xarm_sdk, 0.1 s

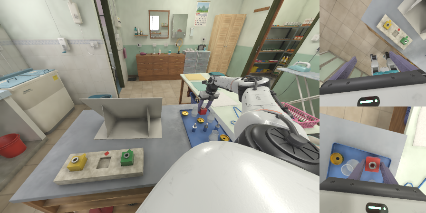R 284 -816 42, 13 -11 -98, -66 -75 0, 58. L 426 112 391, 0 0 -100, 0 -100 0, 128. Base. Head -52 34. Camera 125 -69 536, 51 -65 -57, -78 -62 0
right.set_servo_cartesian([284.2, -815.5, 41.8, -179.8, -10.0, -41.3])
right.set_gripper_position(384)
left.set_servo_cartesian([425.6, 111.9, 391.5, 180.0, 0.0, 0.1])
left.set_gripper_position(850)
base.move(0.0, 0.0, 0.0)
head.move(-51.6, 34.4)

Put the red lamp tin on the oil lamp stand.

right.set_servo_cartesian([284.1, -815.6, 41.9, -179.8, -10.0, -41.3])
right.set_gripper_position(277)
head.move(-51.5, 34.4)
